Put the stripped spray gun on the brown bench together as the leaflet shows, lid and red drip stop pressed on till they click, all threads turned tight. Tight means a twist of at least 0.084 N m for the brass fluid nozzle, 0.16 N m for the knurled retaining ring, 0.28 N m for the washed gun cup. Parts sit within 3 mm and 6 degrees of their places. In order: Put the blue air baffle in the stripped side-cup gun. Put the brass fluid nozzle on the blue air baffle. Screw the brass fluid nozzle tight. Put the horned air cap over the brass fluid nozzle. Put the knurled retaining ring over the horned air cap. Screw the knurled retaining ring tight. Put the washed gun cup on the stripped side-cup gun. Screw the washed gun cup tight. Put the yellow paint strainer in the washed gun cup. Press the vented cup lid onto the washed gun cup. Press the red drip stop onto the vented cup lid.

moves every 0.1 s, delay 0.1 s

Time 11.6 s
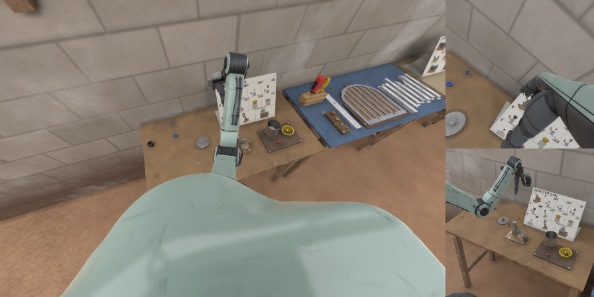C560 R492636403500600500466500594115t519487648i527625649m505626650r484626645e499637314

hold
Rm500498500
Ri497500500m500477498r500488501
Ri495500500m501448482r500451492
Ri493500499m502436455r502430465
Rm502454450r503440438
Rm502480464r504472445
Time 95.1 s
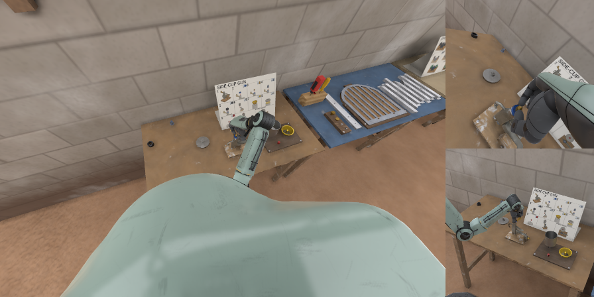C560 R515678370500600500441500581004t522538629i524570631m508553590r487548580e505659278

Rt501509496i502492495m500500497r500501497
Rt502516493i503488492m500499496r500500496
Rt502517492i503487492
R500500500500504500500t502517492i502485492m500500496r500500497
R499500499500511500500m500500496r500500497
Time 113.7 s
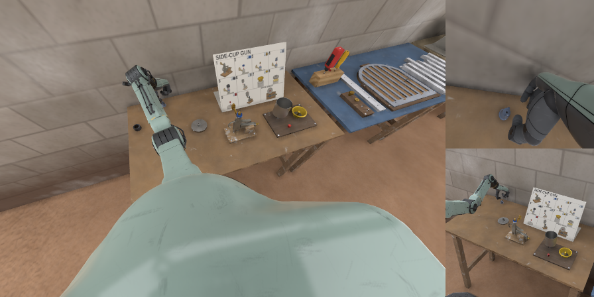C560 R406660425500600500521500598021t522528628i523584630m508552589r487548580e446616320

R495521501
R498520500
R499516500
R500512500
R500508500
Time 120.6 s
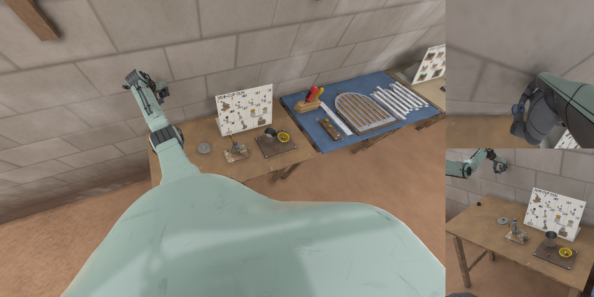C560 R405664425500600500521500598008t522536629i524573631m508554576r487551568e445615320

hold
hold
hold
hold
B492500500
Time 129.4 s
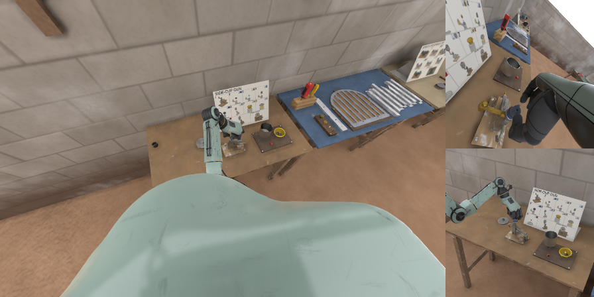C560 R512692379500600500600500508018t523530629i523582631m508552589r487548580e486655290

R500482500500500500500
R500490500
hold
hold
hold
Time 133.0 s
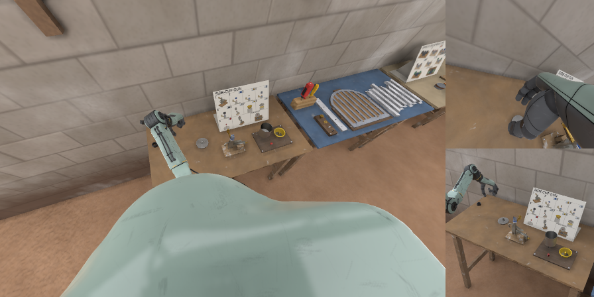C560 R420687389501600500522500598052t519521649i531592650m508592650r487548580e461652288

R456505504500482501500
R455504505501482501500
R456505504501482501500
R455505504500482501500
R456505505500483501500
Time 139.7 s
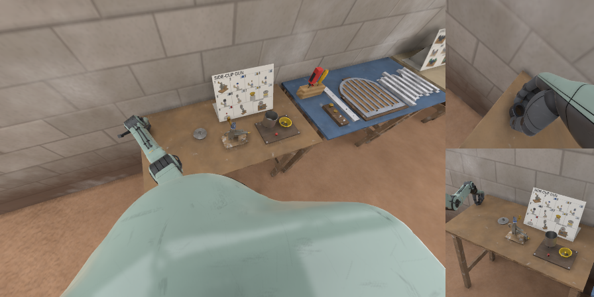C560 R370702392500600500459500591030t520531649i531580650m508581650r487550569e441634301

hold
hold
hold
R500496499e500496500
R500489499e500489500
R500481500e500482501
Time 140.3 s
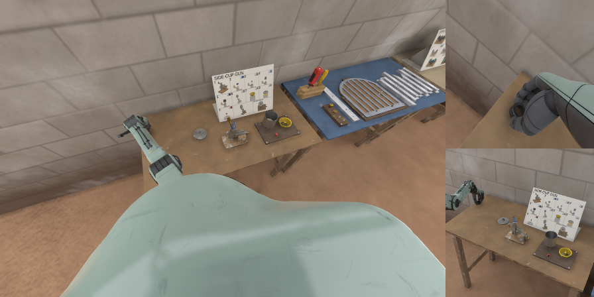C561 R371702392500600500459500591030t520531649i531580650m508581650r487551567e442634300

R500476500e500479500
R500472500e500479500
R500476500e500479500
R500479500e500479501
R500480500e500479500
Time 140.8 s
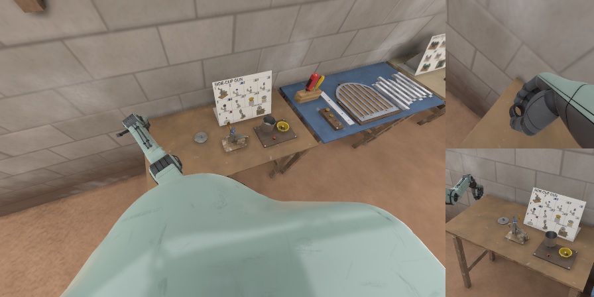C560 R370701392500600500459500591030t520531649i531580650m508581650r487551567e442634301

R500479500e500479500
R500480500e500479500
R500480500e500480500
R500483500e500480501
R500490500e500482501
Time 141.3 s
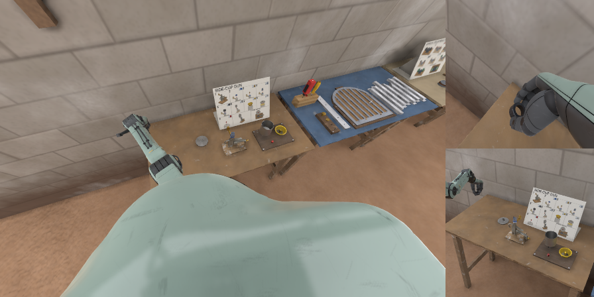C560 R370701392500600500459500591030t520531649i531580650m508581650r487551567e441634301

hold
hold
hold
hold
hold
R510497499500498500500
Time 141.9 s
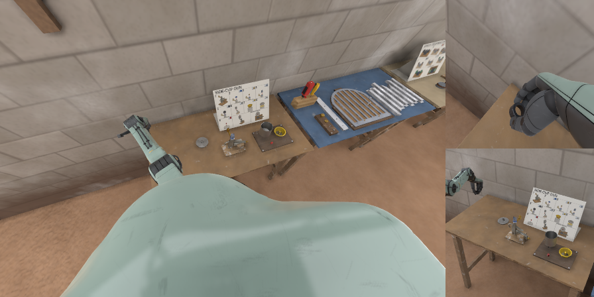C560 R370702392500600500459500591030t520531649i531580650m508580650r487551567e441634301

R520495499499496500500
R530494500499494500500
R538493501500492500500
R545493500500491500500
R549492499499490500500i498490497r500501500
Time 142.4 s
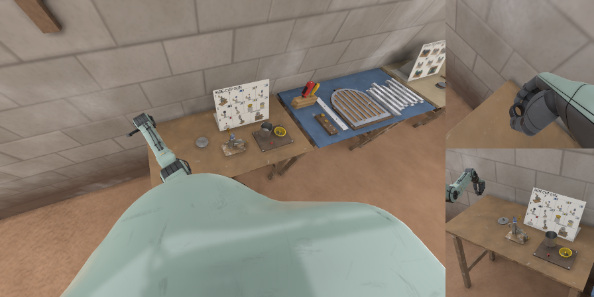C560 R388699392500600500448500585030t520531649i531580650m508580650r487551567e455645296

R551492499499489500500
R551492500499489500500
R551491500499489500500
R551491500499489500500
R551492499499489500500
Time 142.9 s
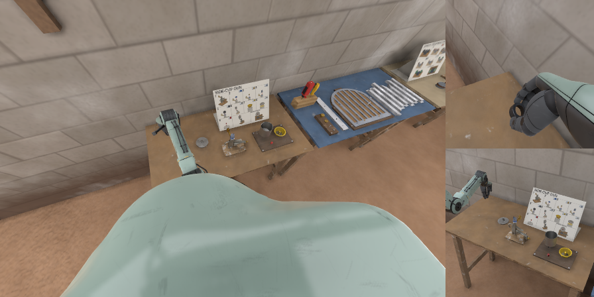C560 R413695391500600500433500574030t520530649i531580650m508580650r487552567e471652292

R551491500499489500500
R551491500499489499500
R551491500499489499500
R551491500499490500500
R551490500499490500500
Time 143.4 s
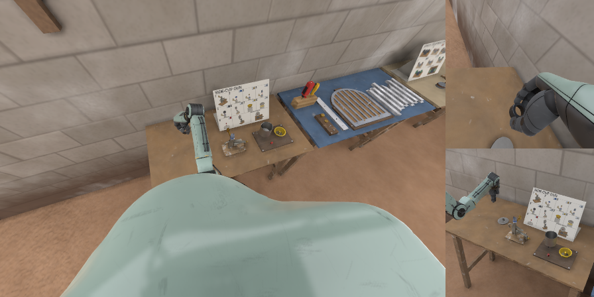C560 R441690390500600500419500558030t520530649i531580650m508580650r487552567e483653293

R551490500499489499500
R551490501499489499500
R551491500499489500500
R551491500499489500500
R552491500499489499500
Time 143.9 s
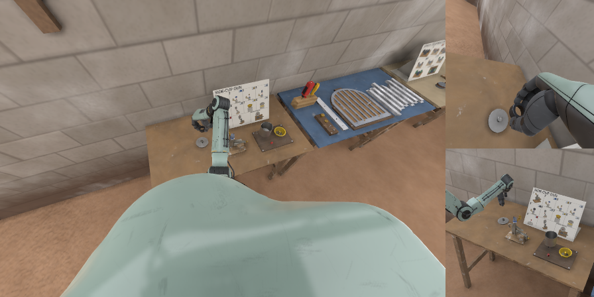C560 R470685389499600500408499540030t520530649i531580650m508580650r487552567e495649299

R552492499499489499500
R551494499499490500500
R551495499500490500500
R548497498500490499500
R543499498499491499500
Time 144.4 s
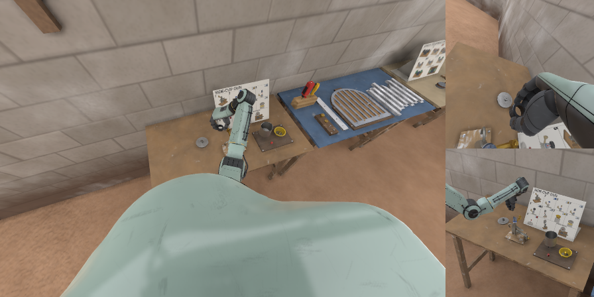C560 R500681387499600501402499519030t520530649i531580650m508580650r487552567e508643306

R534501498499493499500
R524502498500495499500
R513501499500497499500
hold
hold
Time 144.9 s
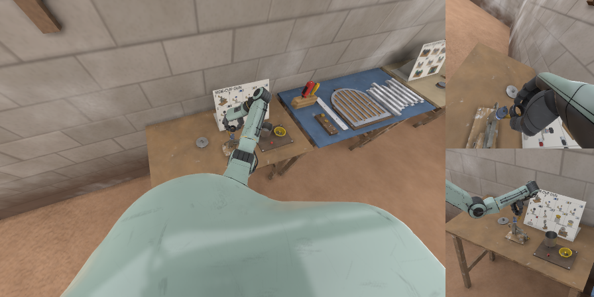C560 R512682386500600500401500510030t520530649i531580650m508580650r487552567e513638309

hold
R499502492
R498506485
R498511485
R498514489
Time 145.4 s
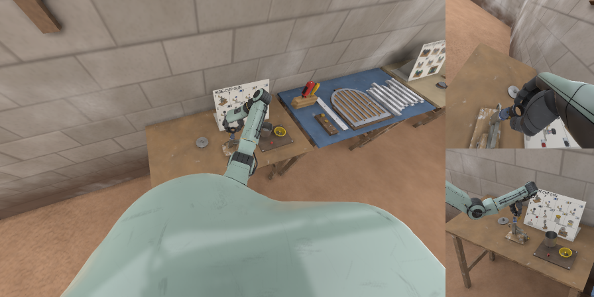C560 R511684382500600500401500510030t520530649i531580650m508580650r487552567e512642304

R499513494
R500511499
R500506500
R500501500
hold
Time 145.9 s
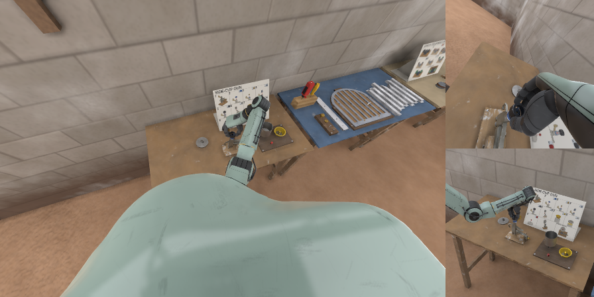C561 R511689380500600500401500511030t520530649i531580650m508580650r487552567e511644302

hold
R500500500i498490497m501493498
R500502500
R500504500
R500505500
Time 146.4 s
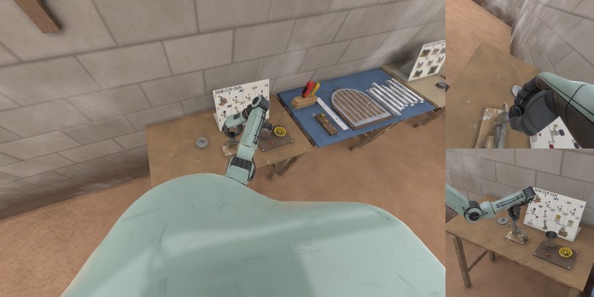C560 R511690380500600500401500511031t520530649i531580650m509580650r487552567e511644303

R500505500
R500505500
R500505500
R500505500
R500504500
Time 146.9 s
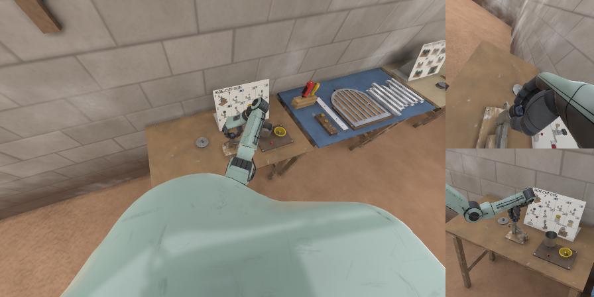C560 R511693380500600500401500510031t520530649i531580650m509580650r487552567e511644302

R500504500
R500505500
R499505500
R499504500
R500503499
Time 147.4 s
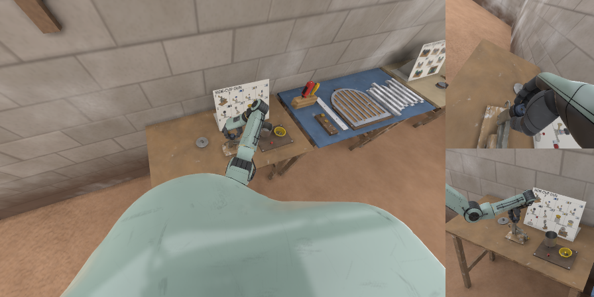C560 R511695380500600500401500511031t520530649i530580650m509580650r487552567e511644302

R500502499
hold
R500500500
hold
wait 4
R500501499500518500500
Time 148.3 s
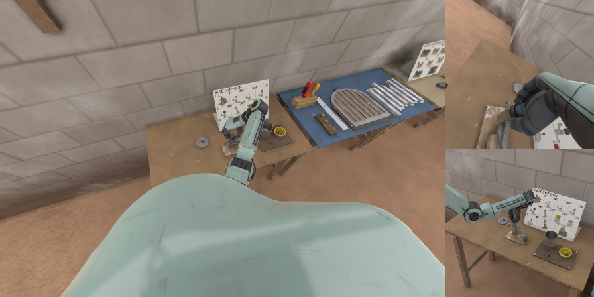C560 R511695380500600500401500511031t519530649i530580650m509580650r487552567e511644302

R500501499500536500500
R500500499500542500500
R500501499500543500500
R500501499500542500500
R500501499501540499500t504518496m499491497
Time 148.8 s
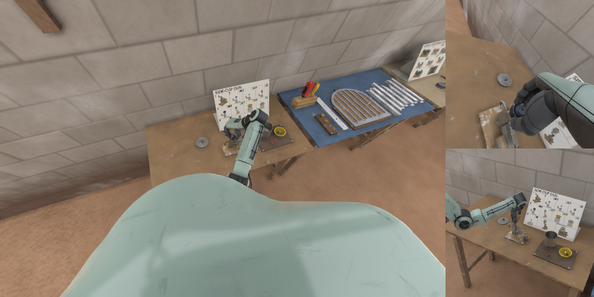C560 R511695380500600499435500576031t518531649i530580650m509581650r487552567e504657283

R500501499501538499500
R500500499500536500500
R500500499500533500500
R500501499500532499500
R500500499500533499500
